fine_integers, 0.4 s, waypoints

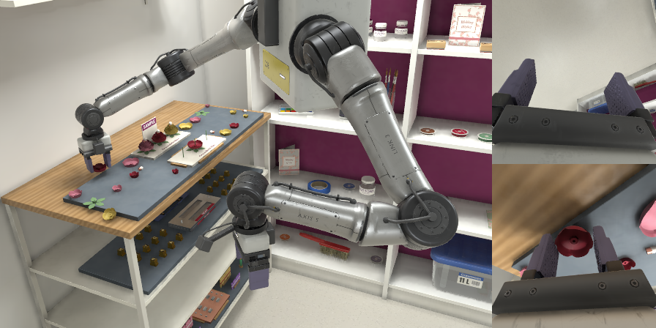R 590 -376 53, 0 0 -100, -93 -36 0, 49. L 267 363 112, 0 0 -100, 0 -100 0, 94. Base. Camera 462 1119 742, -22 -87 -45, -96 27 -4
58956,-37603,5320,-25855,17779,-47,4918,26659,36308,11206,31414,-1,2,9400,0,0,0

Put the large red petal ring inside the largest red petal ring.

54682,-38568,11315,-25372,18551,10,4886,26649,36304,11203,31416,0,0,9400,0,3,-1
